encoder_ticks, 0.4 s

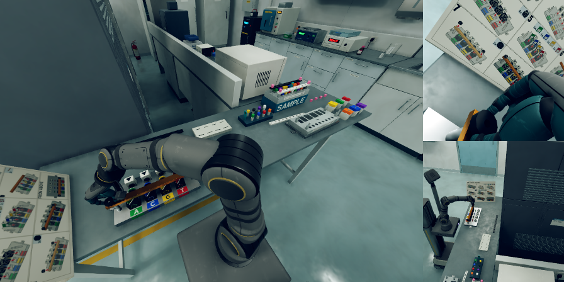R joints -15 6 28 109 31 38 -58, 333 347 104, 1 1 -100, 17 99 1, 15, tips 13 20 105, 13 59 106, 6 37 62. Torso joints 491. Base. Camera 12 123 584, 62 -31 -72, -45 -89 0
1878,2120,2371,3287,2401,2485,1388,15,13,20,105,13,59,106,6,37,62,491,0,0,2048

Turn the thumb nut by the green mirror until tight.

1768,2054,2379,3353,1843,2381,2351,0,16,46,95,18,29,94,6,37,57,491,0,0,2048
